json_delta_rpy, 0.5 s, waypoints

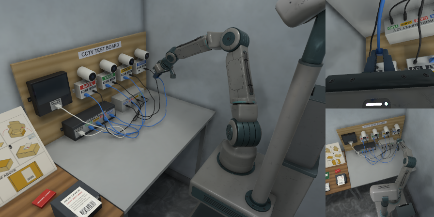R 684 -232 203, 64 -16 -75, 25 97 0, 14. Base. Camera -84 785 717, 49 -71 -51, -81 -59 3

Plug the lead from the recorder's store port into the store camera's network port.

{"arm": {"position": {"x": 87.5, "y": -8.0, "z": 1.3}, "rotation": {"roll": -2.3, "pitch": -8.6, "yaw": 14.9}, "grip": 0.00}}
